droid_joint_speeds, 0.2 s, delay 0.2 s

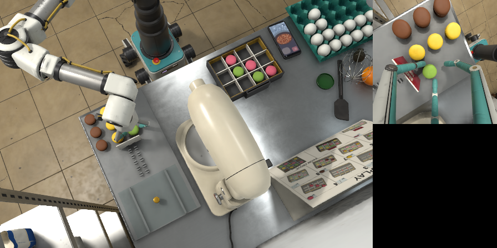R joints 117 55 -110 102 108 -93 -74, 554 -325 34, -17 1 -98, -47 88 9, 57, tips 0 -35 199, 30 18 199, -30 18 199. Torso joints 284. Base. Camera 966 -275 1189, -26 11 -96, 48 87 -3

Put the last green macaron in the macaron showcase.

[0.00, 0.00, 0.00, 0.01, 0.00, 0.01, 0.01, 0.72, 0.000, 0.025, 0.000, -0.021, -0.016, 0.000, 0.019, -0.009, 0.000, 0.000, 0.000, 0.000, 0.00]
